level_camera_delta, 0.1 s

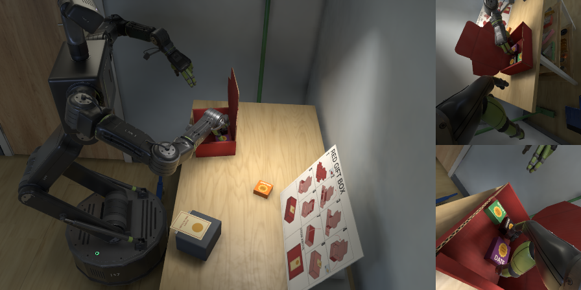R 34 1063 1240, 33 94 8, -12 -4 99, 62, tips 15 4 125, 24 80 126, 6 80 125, -10 43 56, -22 42 51. L -136 970 1534, 27 94 19, -65 4 76, 96, tips 15 12 123, 24 -106 124, 7 -106 125, -10 -40 66, -21 -39 60. Base. Camera 1888, 1 67 74, 100 -2 0

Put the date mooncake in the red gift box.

R499454496500500500525t500492500i500516500m500516500r500498506l500499503 L500500500t500500500i500500500m500500500r500500500l500500500
